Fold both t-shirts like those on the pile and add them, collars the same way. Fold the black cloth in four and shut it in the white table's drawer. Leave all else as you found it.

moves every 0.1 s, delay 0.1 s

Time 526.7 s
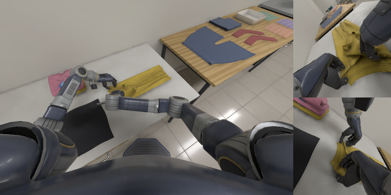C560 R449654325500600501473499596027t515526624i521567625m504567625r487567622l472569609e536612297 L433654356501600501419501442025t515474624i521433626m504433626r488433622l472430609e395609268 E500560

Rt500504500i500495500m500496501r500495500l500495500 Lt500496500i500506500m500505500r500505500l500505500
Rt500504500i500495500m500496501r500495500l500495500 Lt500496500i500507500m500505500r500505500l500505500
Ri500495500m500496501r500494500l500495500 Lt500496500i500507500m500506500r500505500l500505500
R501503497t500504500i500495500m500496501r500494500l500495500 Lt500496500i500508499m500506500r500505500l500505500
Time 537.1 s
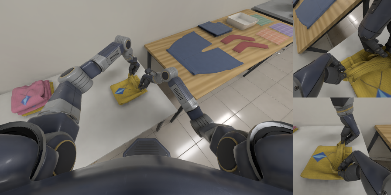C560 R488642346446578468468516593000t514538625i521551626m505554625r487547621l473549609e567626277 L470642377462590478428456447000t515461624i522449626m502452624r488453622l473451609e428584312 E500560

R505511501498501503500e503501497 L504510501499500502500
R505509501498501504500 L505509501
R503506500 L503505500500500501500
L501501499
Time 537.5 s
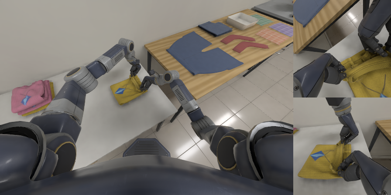C560 R490647347442574466468517593000t514538625i521551626m505554625r487547621l473549609e568627275 L472647378460589476429454447000t515461624i522449626m502452624r488453622l473451609e433584312 E500560

hold
hold
hold
hold
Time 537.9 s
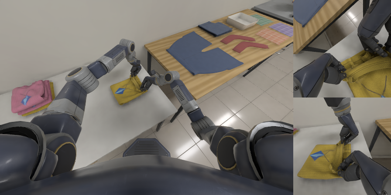C560 R490647347442574466468517593000t514538625i521551626m505554625r487547621l473549609e568627275 L472647378460588477429454447000t515461624i522449626m502452624r488453622l473451609e433584313 E500560

L499498499
R499500498500499500500
hold
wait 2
R501499500t505533483i498481491m500493496r500502501l499502500 L500499499499500501500t504470485i497518492m502506497r500498500l499498500
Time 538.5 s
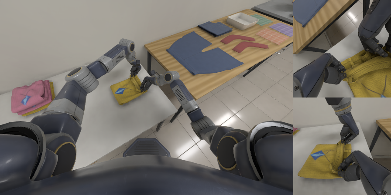C560 R490647346442574466467517593000t514538625i521551626m505554625r487547621l473549609e568627275 L472647378460588477429454447000t515461624i522449626m502452624r488453622l473451609e433584313 E500560

R501498500t503516493i499495497m499501499r500508501l498508501 L501499500t502486493i499504497m502496499r499493500l499495500
Rt501495498i500511500m499511500r500520502l498515501 L501499500499500501500t500507500i499489500m501487501r499485501l499483501
R501498499t501487500i500515501m499513501r500519500l500516500 L501500499499500501500t499515500i498484499m501482501r500478502l500481500
R501498500t501483501i500517500m500513501 L501500499499500502500t500518501i499484499m501482501r500485500l501487500
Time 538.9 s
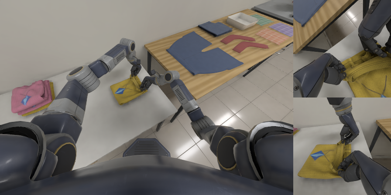C560 R490647347442574466467517593002t514540623i521555626m504557624r487556622l471557610e568627275 L472647378459588475430452448000t515460623i522446626m504447624r487446622l471444610e435583313 E500560

R501498500t500489501i500510499m500506500r500505499l501507499 L502499499t500511501i500490500m501490500r501493499l501493499
R501498500t500496500i500503499m500502500l501505499 L501499499499501501500t500503500i500497500m500497500
R502498500501501499500i500499499l501503500 L501499500499501501500
R505498502501501498500t500501500 L505499501500500500500t500499500i500501500
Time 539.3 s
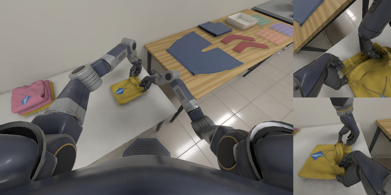C560 R491646347442574466467517593030t515525624i521570625m504569625r487568622l472570609e568627275 L473647378456586474430449449029t515475624i521431625m504431625r488431622l472430609e438582314 E500560

R508498503501500498500i500499500 L508498503501500499500
R509497504502500497500 L509498504501500498500
R509498504502500497500 L509498504501500498500
R509498504502500497500 L509499503502500498500
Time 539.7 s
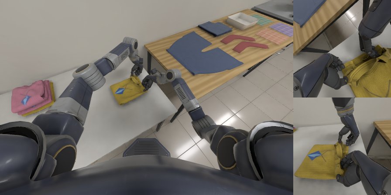C560 R494646349445577468468517593029t515525624i521569625m504569625r487569622l473571609e569626276 L476646380458587474430451449028t515475624i521432625m504431625r488431622l472429609e441581314 E500560

R509498505502500497500 L509499504
R509497505502500496500 L509499504501500498500
R509498504502500496500 L509498504501500498500
R509498504502500497500 L509498503502500498500
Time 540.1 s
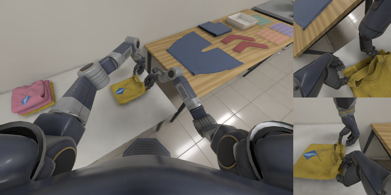C560 R498645351449580470469515594028t515526624i521568625m504569625r487569622l473571609e570625278 L480646383460588476428453448028t515475624i521432625m504431625r488431622l472429609e446580315 E500560

R508497504502500496500 L509497503502500497500
R505491502503503492500 L504491501503501494500
R500485499504505488500 L500484498504503492500e473501500
R498482498505506486500 L497481496504504491500
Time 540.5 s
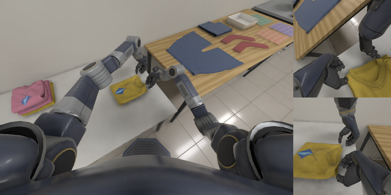C560 R501643353454585474472514595028t515526624i521568625m504569625r487569622l473571609e571624279 L483644385465591479426459447028t515475624i521432625m504431625r488431622l472429609e446580315 E500560

R498482498505507486500 L498480496504504490500
R498483498504507486500 L498481496504503490500
R499484499504506487500 L499482497504503490500
R500490499503504492500 L499489498
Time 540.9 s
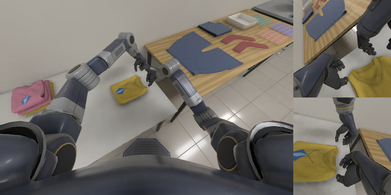C560 R502636353471594484485512598028t515526624i521568625m504569625r487569622l473571609e571620286 L484636384477596487418474450028t515475624i521432625m504431625r488431622l472429609e433581314 E500560

R500496499
R500499499 L500499498500500500500
hold
hold
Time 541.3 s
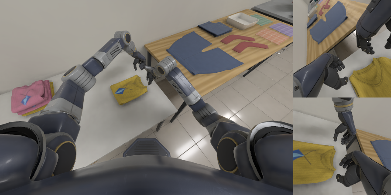C560 R502634353478597487489511599028t515526624i521568625m504569625r487569622l473571609e570618288 L484634384482598489416479450028t515475624i521432625m504431625r488431622l472429609e430582312 E500560

L500499499
hold
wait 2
R493502496501505496500t500492500i500508500m500507500r500508500l500508500e496496506 L494502495502503497500t500505500i500495500m500495500r500495500l500495500
R486504493502509493500 L489505491503506495500
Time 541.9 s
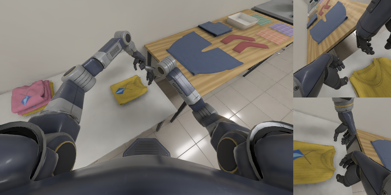C560 R501634353479597488492510599031t515524624i521570625m504570625r487570622l473572610e569618289 L482634383483598490414481452030t515476624i521431625m504430625r488430622l472428609e428584312 E500560

R483505492503510492500i500506500 L486506489503507494500
R483505493503511491500 L486506490503507493500m500499500
R484505493503511491500 L486506490502506493500
R484505493503510492500 L487506490502506494500
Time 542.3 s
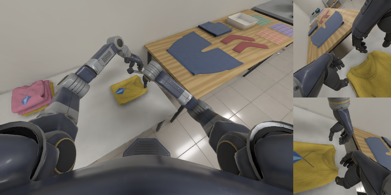C560 R495637351489599494507507600043t515518624i521576625m504576625r487576622l473578609e564616292 L478637380491600496409490459038t515479624i521427625m504427625r488427622l472424609e422589308 E500560

R484505493503510492500 L487506490503507494500
R485505493503510493500 L488506491503507494500
R489509495502507496500 L491510493
R494513497501504498500 L495513495500502499500e498504497
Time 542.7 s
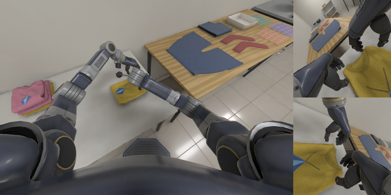C560 R489639348499600499523501597044t515518624i521576625m504576625r487576622l473578609e554614296 L473640377500600500405500468038t515480624i521427625m504427625r488426622l472424609e416595302 E500560

R497515498 L498515496
R498514498500502500500 L499514497500501500500
R499511499 L499511497
R500507499 L500507498
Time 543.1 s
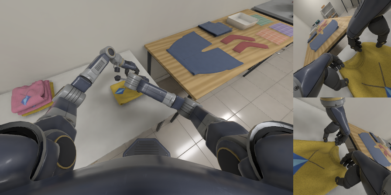C560 R487646348501600500527500596044t515518624i521576625m504576625r487576622l473578609e551615295 L471647375500600500405500470038t515480624i521427625m504427625r488426622l472424609e415598300 E500560

R500506499 L500505499
R501506499 L501505499
R501507499 L501506499
R501507499e502500500 L501506499
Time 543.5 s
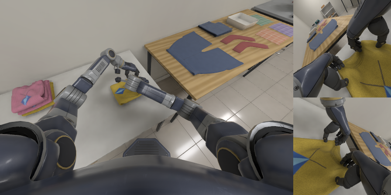C560 R487649348501600500526500596044t515518624i521576625m504576625r487576622l473578609e551616294 L471649375500600500405500470038t515480624i521427625m504427625r488426622l472424609e416599300 E500560

R500506499 L501505499
R501505499 L501505499
R501503499 L500503499
hold
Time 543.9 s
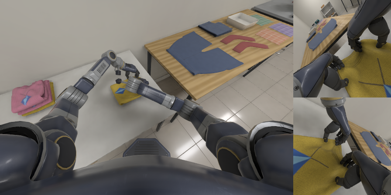C560 R487652348501600500526500596043t515518624i521576625m504576625r487576622l473578609e552617294 L471652376500600500405500470038t515480624i521427625m504427625r488427622l472424609e417600299 E500560

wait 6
R501500500t500499500 Lt500500501
R501501500 L501500499
R501502499 L501502499
R501503499
R501503499 L500502498t500499500m501501500
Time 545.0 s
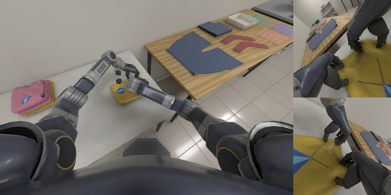C560 R487652348501600500526500596044t515517624i521576625m504576625r487576622l473578609e552617294 L471652376500600500405500470038t515480625i521427625m504427625r488427622l472424609e417600299 E500560

hold
R501502499 L500503499
R501503499 Lt501500499
R501504499m500501500 L501503499
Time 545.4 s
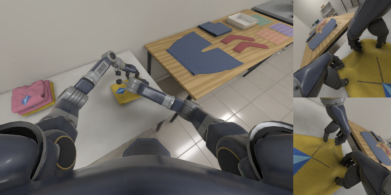C560 R487653348500600500526500596044t515517624i521576625m504576625r487576622l473578609e552617293 L471653376500600500405500470037t514479625i521427625m505427625r488427622l472424609e417600300 E500560

hold
Rt500500501i500501500 L500503499m499500500
Rm501501500 L500504499m499499500
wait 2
Rt500505499i500496500m500497500r500495500l500497500 L500503499t501497500i500504500m500503500r500505500l500505500
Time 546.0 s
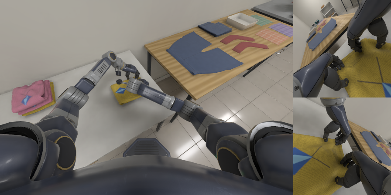C560 R487653349500600500526500596044t515518625i521576625m505576625r487576622l473578609e552617294 L471653376501600500405501470037t515480624i521427625m504427625r488427622l472424609e417600300 E500560

R501504499t500506499i500495500m499496500l500496500 Lt501496500m500504500r500506500l500506500
Rm499496500r500494500 L500504499i500504500r500506500
Rt500505500i500495500m500496500r500494500l500496500 Lt500496500i500504500m500504500r500506500l500505500
Ri500495500m500496500r500494500l500496500 Lt500496500i500504500m500504500r500506500l500505500
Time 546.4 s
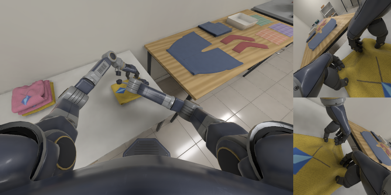C560 R487653349500600500526500596037t515521624i521573625m504572625r487571622l473575609e552617294 L471653376501600500405501470032t515478624i521430625m504431625r488433622l472430609e417600300 E500560

Rt500504500i500495500m500496500r500494500l500496500 Li500505500r500506500l500505500
Rt500505500i500494500m500496501r500494500l500496500 Lt500495500i500505500m500504501r500506499l501505500
Rt500506500i500494500m500496500r500494500l500495500 L499505499i500505500m500504501r500506499l501505500
Ri500494500m500495500r500494500l500495500 Lt500494500i500506500m500504500r500506500l500505500
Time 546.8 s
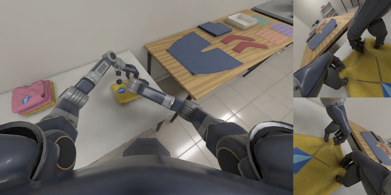C560 R487653349500600500526500596031t515523625i521569626m504568626r487563622l473569609e552617294 L472653376501600500405501470026t515476624i521434626m504435625r488440622l472437609e417600300 E500560

Rt500507500i500493500m500494500r500494499l500495500 Lt500494500i500506500m500506500l500505500
Rt500507499i500492499m500495500r500493499l500494500 L499505499t500493500i500507500r500505500l500505500
Rt500508499i500492499m500494499r500494500l500494500 Lt501497499i500508499m500506499r500506500l500505500
R501504499t500508499i499491499m500494499r501495500l500494500 L499505499i499509499m500506499l500505500
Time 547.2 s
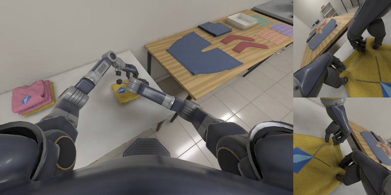C560 R487653349500600500526500596022t515527625i522564626m504563626r487556622l472562610e552617294 L472653376501600500405501470020t514474625i522438627m504439626r488446622l472443609e417600300 E500560

Ri499494500m500494500r501494500l500494500 Li499509499m500506500r500505500l500505500
Rt500507500i499498499m500495500r500494500l500494500 Li500508499m500505500r500504500l500505500
Rt500501500m500494500r500495500l500494500 Lt500497500i500503499m500506500l500504500
R500504498t500501499i500500499m500493499l500494500 Lm500506499
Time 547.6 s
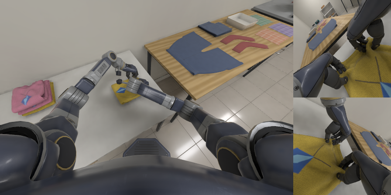C560 R487653349500600500526500596014t515530625i521561626m504558626r487550622l472555610e552617294 L472653376501600500405501470014t515474624i521445626m504444626r488452622l472449609e417600300 E500560

Rm500493499l500495500 Lm500507499
Rt501517495i500493498m501496497r500504499l501502499 Lt501484496i499510497m501504497
Rt503530489i500486495m501493495 Lt503471491i498517494m501507496
Rt504538483i499482493m501490494 L498504499t504462484i498522491m501509495
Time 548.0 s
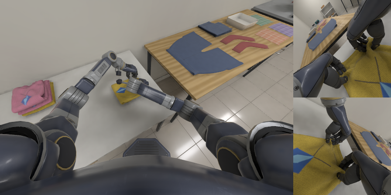C560 R487653349500600500526500596008t516534624i521558625m504556626r487550622l473551609e551617294 L472653376501600500405501470005t516468624i521448625m504449625r488453622l472451609e417600300 E500560

Lt503469486
L498504499i499520491m501509496
R501504499r500499500 L499505499t503469485i498521490m501510495
Rt504531485i500482493l500499500 L499505499i498522490m500511495
Lt503468485
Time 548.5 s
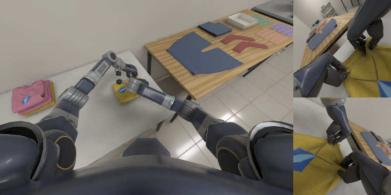C560 R487653349500600500526500596004t515539623i520558625m504557626r487553622l473554609e552617294 L472653376501600500405501470000t517464623i522449626m505449625r488453622l472451609e417600300 E500560

Rm500488495r500498500
Rt503532484 Lt504467484i498522489m503510496
Ri497482492
Rm502488494l500499500 L498506499t504466484
